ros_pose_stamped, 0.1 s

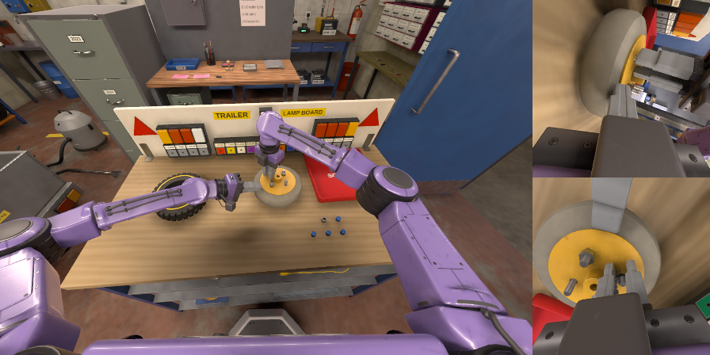R 591 -18 75, 0 0 -100, 66 75 0, 16. L 538 27 67, 37 -85 -36, 14 -33 93, 0. Base. Head -1 48. Camera 127 -1 570, 67 -1 -74, -1 -100 0
right_pose: {position: {x: 0.5912, y: -0.0181, z: 0.0755}, orientation: {x: 0.354, y: 0.935, z: 0.002, w: 0.001}}
right_gripper: {position: 0.0161}
left_pose: {position: {x: 0.5380, y: 0.0268, z: 0.0667}, orientation: {x: 0.809, y: 0.167, z: 0.117, w: 0.552}}
left_gripper: {position: 0.0000}
base: {forward: 0.0000, left: 0.0000, turn_left: 0.000}
head: {pan: -0.014, tilt: 0.839}

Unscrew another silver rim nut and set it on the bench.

right_pose: {position: {x: 0.5940, y: -0.0165, z: 0.0742}, orientation: {x: 0.492, y: 0.871, z: 0.001, w: 0.001}}
right_gripper: {position: 0.0311}
left_pose: {position: {x: 0.5384, y: 0.0269, z: 0.0607}, orientation: {x: 0.812, y: 0.168, z: 0.115, w: 0.547}}
base: {forward: -0.0001, left: 0.0000, turn_left: 0.000}
